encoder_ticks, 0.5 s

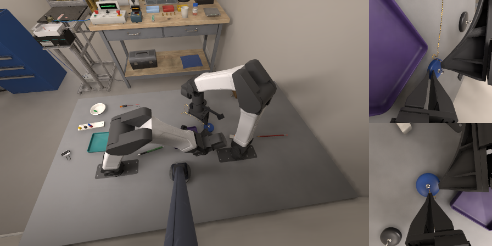R joints 36 14 113 66 89 -11, 240 -174 32, -19 -12 -97, -73 68 6, 2. L joints 88 32 106 7 123 -64, 203 -162 18, 57 -46 -68, 39 -58 72, 7. Camera -93 -9 629, 51 -6 -86, -13 -99 0
2461,2208,3334,2797,3059,1921,2,3049,2414,3249,2125,3453,1319,7

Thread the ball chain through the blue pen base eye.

2453,2208,3341,2796,3059,1921,1,3049,2414,3249,2125,3453,1319,7
